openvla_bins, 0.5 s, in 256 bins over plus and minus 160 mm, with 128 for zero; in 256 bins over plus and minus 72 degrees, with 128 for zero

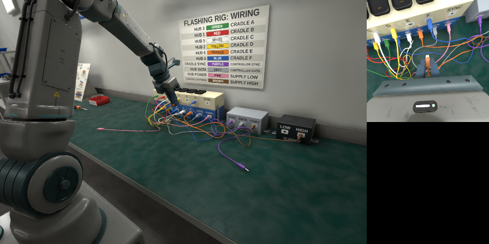R -38 -86 839, 35 73 59, 68 24 -70, 12. Base. Camera 382, -9 -91 -40

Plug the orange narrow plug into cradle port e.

152 117 179 128 118 124 0 128 128 128
